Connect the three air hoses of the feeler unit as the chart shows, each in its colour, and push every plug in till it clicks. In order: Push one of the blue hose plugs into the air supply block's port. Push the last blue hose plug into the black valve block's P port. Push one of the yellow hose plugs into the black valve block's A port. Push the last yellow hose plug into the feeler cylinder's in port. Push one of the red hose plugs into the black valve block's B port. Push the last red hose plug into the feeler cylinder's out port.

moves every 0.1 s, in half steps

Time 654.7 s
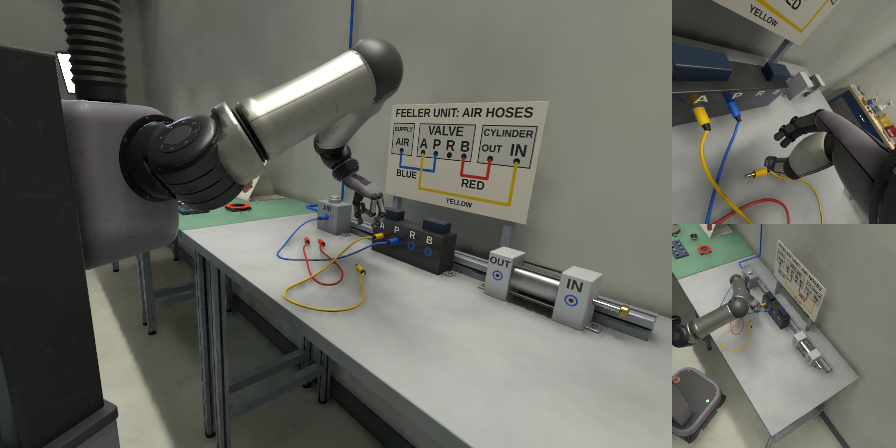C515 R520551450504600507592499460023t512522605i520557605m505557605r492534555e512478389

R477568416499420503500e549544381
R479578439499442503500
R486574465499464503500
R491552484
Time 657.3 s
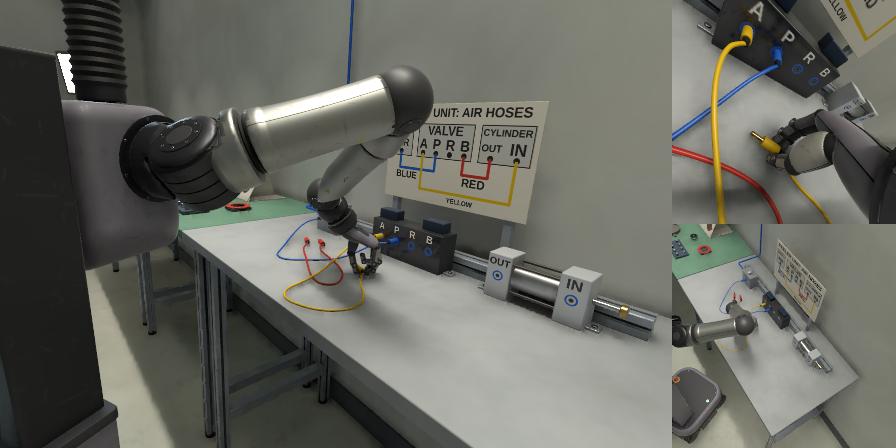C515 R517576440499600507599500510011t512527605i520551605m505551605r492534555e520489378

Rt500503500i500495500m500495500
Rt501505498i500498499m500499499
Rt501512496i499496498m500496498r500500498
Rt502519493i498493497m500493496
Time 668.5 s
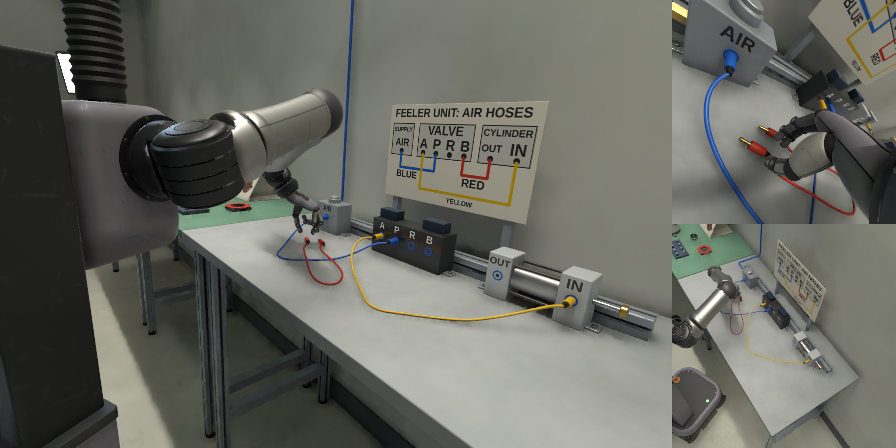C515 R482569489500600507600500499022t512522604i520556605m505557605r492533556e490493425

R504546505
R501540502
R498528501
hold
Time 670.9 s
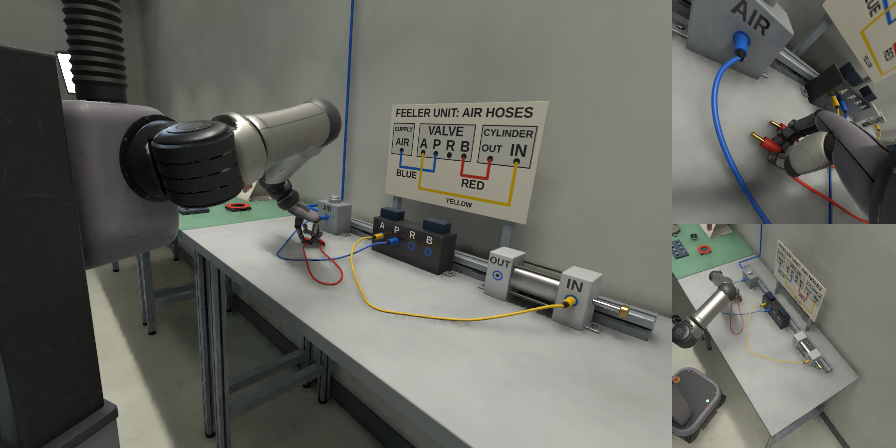C515 R483575490500600507600500500008t512529604i520549605m505549604r492534551e490497427

R504426494498502501500
R512404483498508501500
R533410452498524501500m499492497r500501498
R556430417500540500500
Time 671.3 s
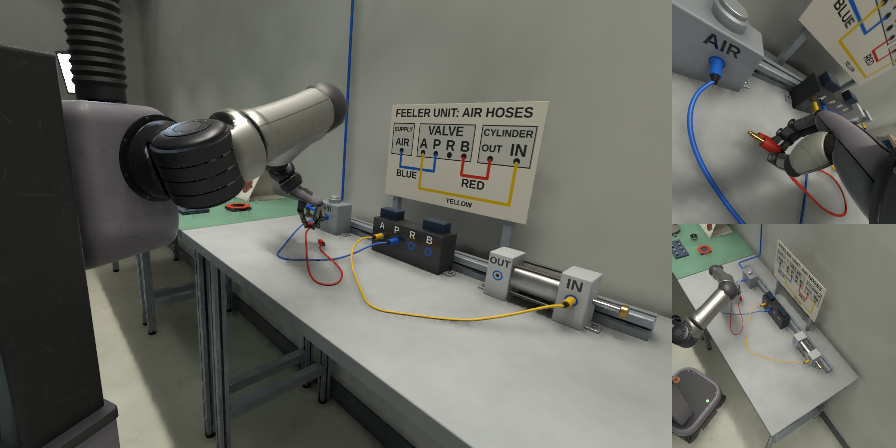C515 R485563486500600507600500494008t512528604i521548605m505549604r492534548e492490423

R578460387500554500500
R592482370500562500500
R598496363497568499500t502517494r500501499e577492414
R598502358497570499500
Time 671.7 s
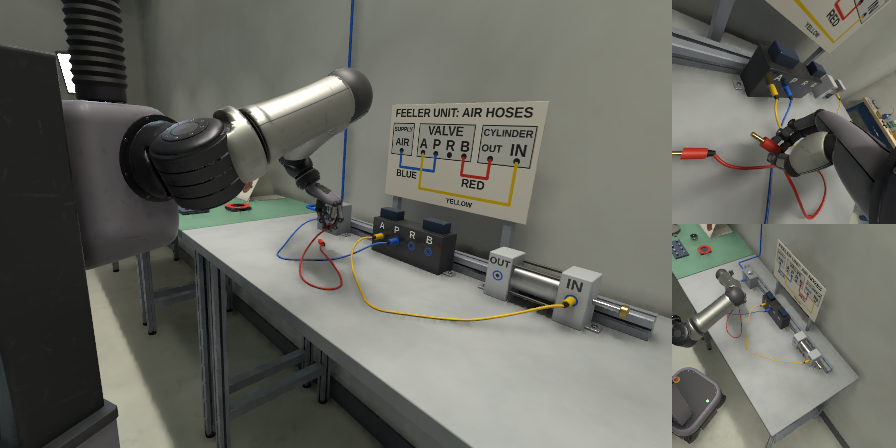C515 R499559467502600507593500463008t512528604i521548605m505549605r492535547e502485412

R600506357497570499500
R599508356497570499500
R600506357499570498500
R598508358499570498500
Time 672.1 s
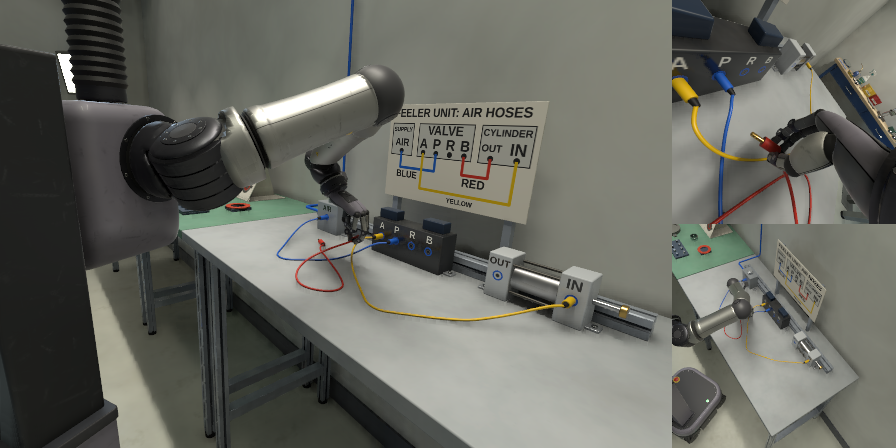C515 R515560446505600505574500433008t512528604i521548605m505548604r492535547e513486396

R596510368500566500500
R592514383498560501500
R578522420498544501500
R562528458497530499500
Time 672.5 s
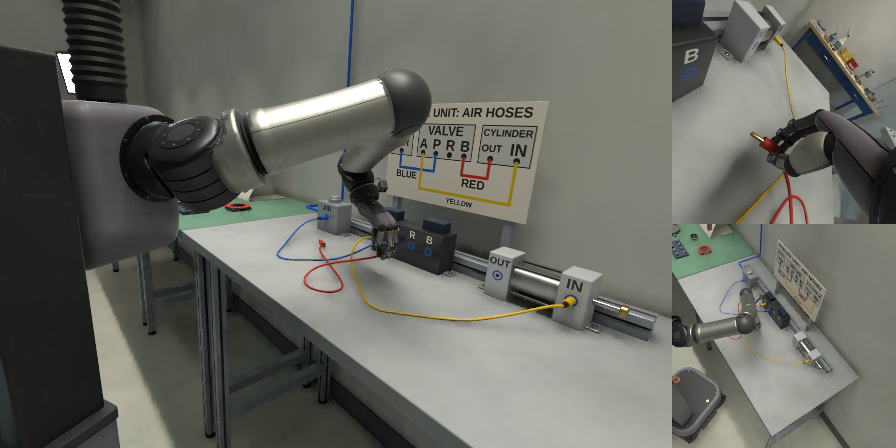C515 R529563429505600504551501414008t512528604i521548605m505548604r492535547e519490380

R540524486
hold
hold
hold
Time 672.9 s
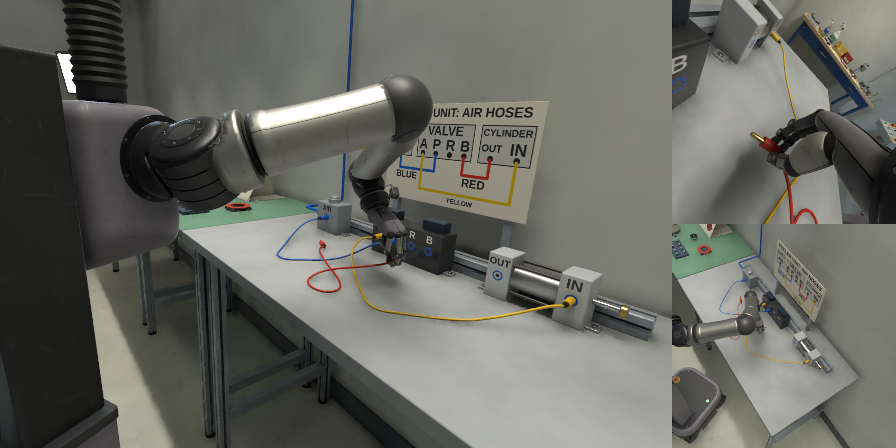C515 R532565428506600503547499411008t512528604i521548605m504548604r492535547e520491380

hold
hold
hold
hold
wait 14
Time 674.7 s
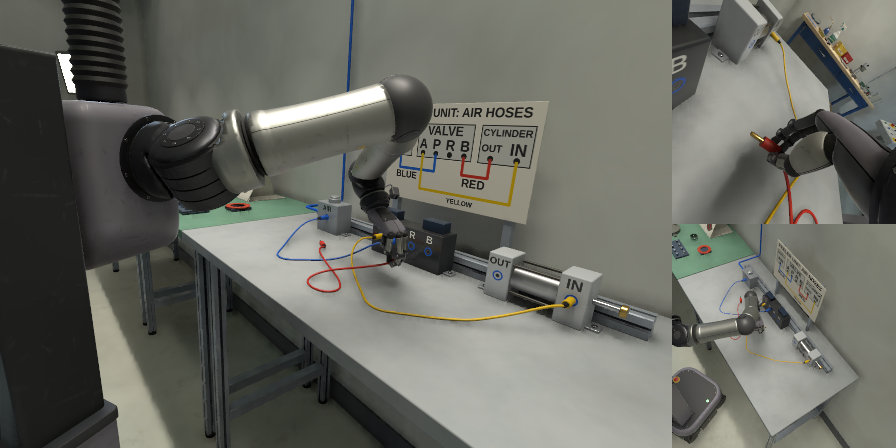C515 R532566428506600503547499412008t512528604i521548605m504548604r492535547e520492380

hold
hold
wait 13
R511498510502498499500
R526498523
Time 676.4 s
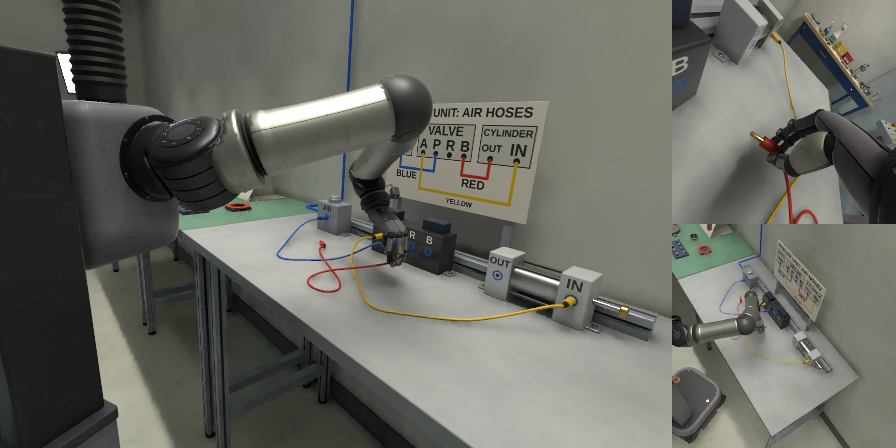C515 R533566428506600503547500412008t512528604i521548605m504548604r492535547e520492380

R545498541503496497500
R558498550503496497500
R563498555503496497500
R559498552503496497500
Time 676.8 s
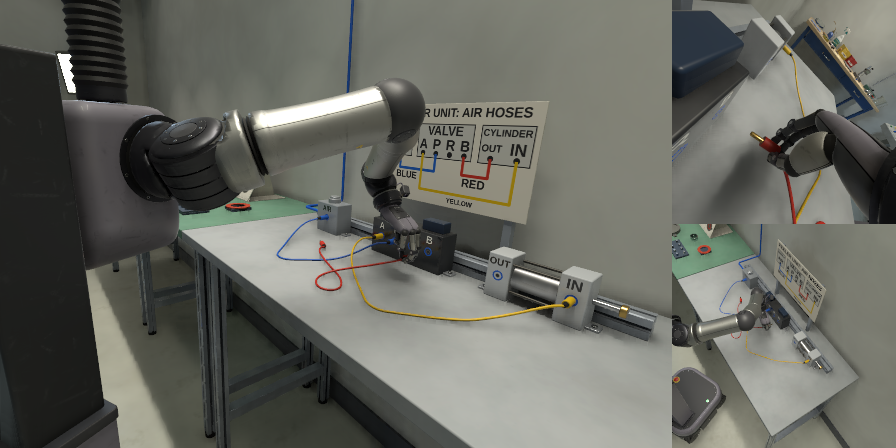C515 R542566436507600504548500412008t512528604i521548605m504548604r492535547e519492386

R548498542
R535498532
R526498523
R520498519
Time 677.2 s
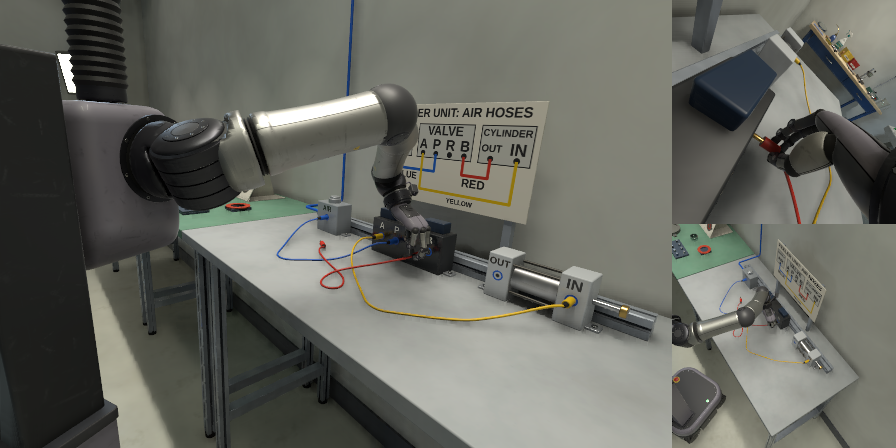C515 R548566441508600505549500413008t512528604i521548605m504548604r492535547e518493391

R513498514
hold
hold
hold
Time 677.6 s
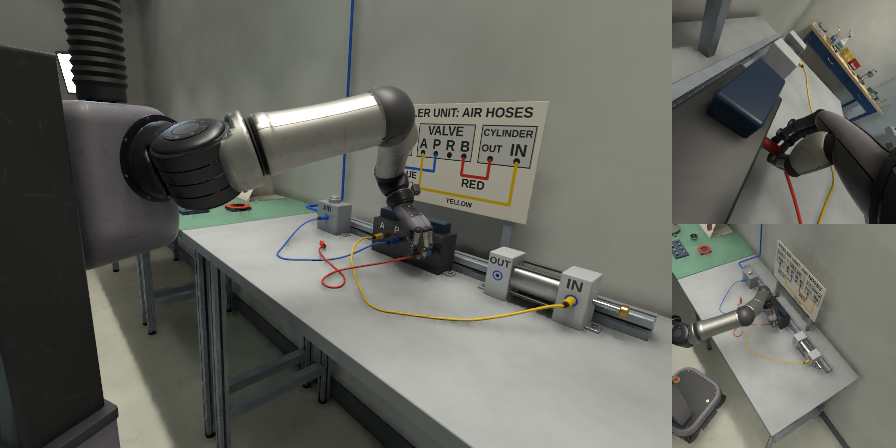C515 R549566442508600505549500413008t512528604i521548605m504548604r492535547e517494393

hold
R504498505t503521492i497488496m500491496r500501500
R509498509t505532483i496483492m500485492
R513498514t506536480i495480491m499483491
R514498516i497480490m500483490
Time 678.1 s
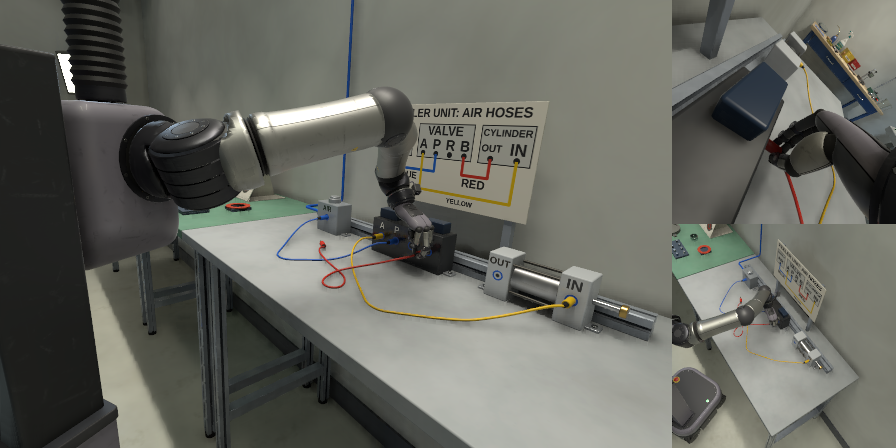C515 R550566443508600505549500413007t510529604i517548605m503548604r492536547e517494394

R516498517t508536479i499479490
R517498518t507536479m498482490
R518498520
R519498522
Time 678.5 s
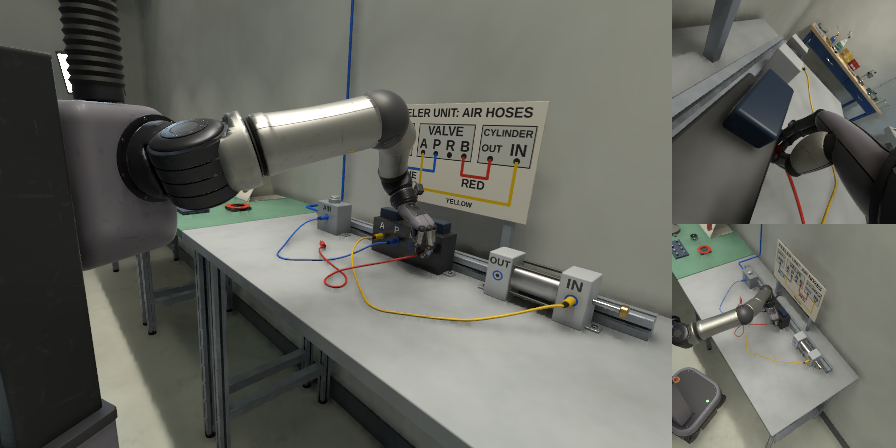C515 R552565444508600504549500413006t510530603i520548605m506548605r492536547e516495397

hold
hold
hold
hold
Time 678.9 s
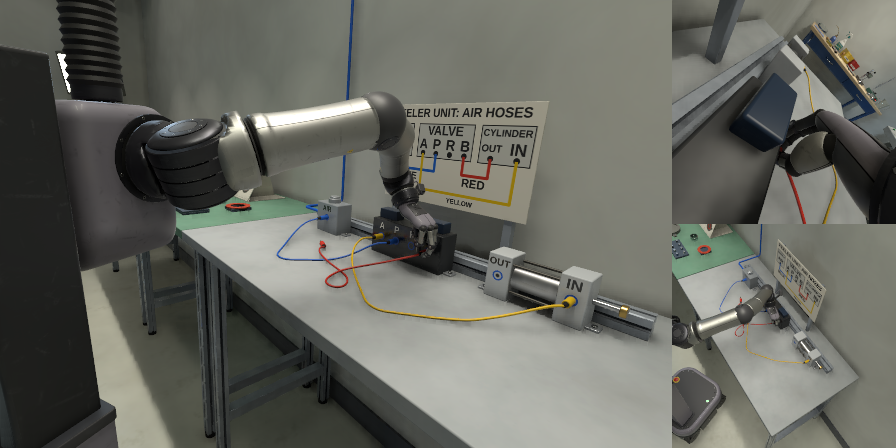C515 R553565445508600504549500413006t509530603i520548605m506549605r492536547e516496398

R503500507t506528486i497484493m498486492
R498500501t502510497i499494498m499495498
R495500498t500499500i500501500m501500500
R494498496t501498500i501502500m503501500
